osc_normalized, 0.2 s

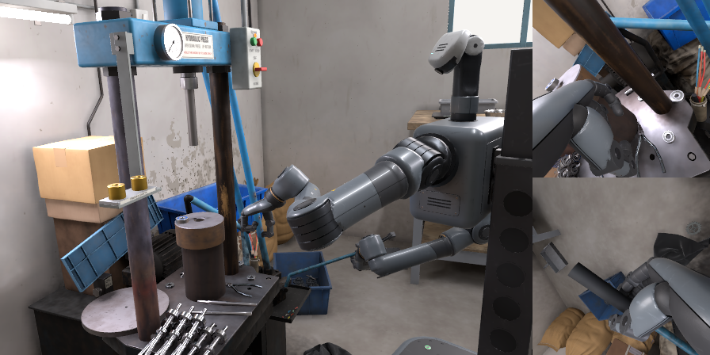R 431 -154 513, 79 -61 0, -12 -16 -98, 18, tips 17 30 123, 25 64 124, 6 64 124, -14 64 121. L 539 284 684, 7 7 -100, -91 -41 -9, 23, tips 17 -19 107, 26 -73 109, 6 -44 75, -13 -40 66. Base. Camera -315 1150 1168, 66 -71 -24, -74 -67 -4

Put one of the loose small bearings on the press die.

[0.000, 0.000, 0.000, 0.000, 0.000, 0.000, 0.63, 0.000, 0.000, 0.000, 0.000, 0.000, 0.000, 0.000, 0.000, 0.000, 0.000, 0.000, 0.000, -0.025, -0.085, -0.247, -0.034, -0.012, 0.122, 0.52, 0.000, 0.000, 0.000, 0.000, 0.000, 0.000, 0.000, 0.000, 0.000, 0.000, 0.000, 0.000, 0.000, 0.000, 0.000]
